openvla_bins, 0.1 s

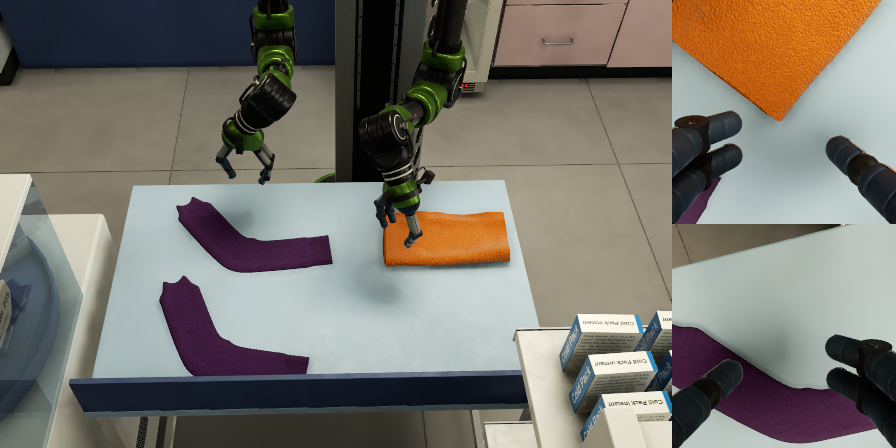R -201 -113 1674, -1 67 74, 99 8 -7, 52, tips 0 -35 146, 12 34 147, -12 35 147. L 131 13 1564, 1 65 76, 55 63 -55, 53, tips 0 36 146, 12 -34 146, -12 -34 146. Base. Camera 1433, 0 -65 -76

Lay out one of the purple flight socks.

129 127 128 128 128 128 106 128 128 128 128 128 128 128 128 128 129 128 128 128 128 128 107 128 128 128 128 128 128 128 128 128 131 129 127
